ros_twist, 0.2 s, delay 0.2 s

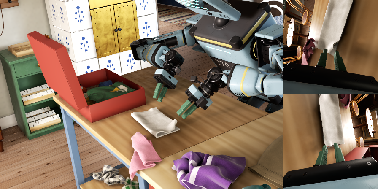R 513 -44 59, 70 29 -65, 68 0 73, 22. L 536 179 59, 69 -31 -65, -68 1 -73, 22. Base. Camera 1390 1459 791, -43 -82 -38, -86 51 -11

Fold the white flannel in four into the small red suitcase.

right_twist: {linear: {x: 0.005, y: 0.009, z: 0.031}, angular: {x: 0.11, y: 0.20, z: -0.18}}
right_gripper: {position: 0.027}
left_twist: {linear: {x: 0.000, y: 0.019, z: 0.022}, angular: {x: 0.00, y: 0.10, z: 0.00}}
left_gripper: {position: 0.025}
cmd_vel: {linear: {x: 0.000, y: 0.000}, angular: {z: 0.00}}
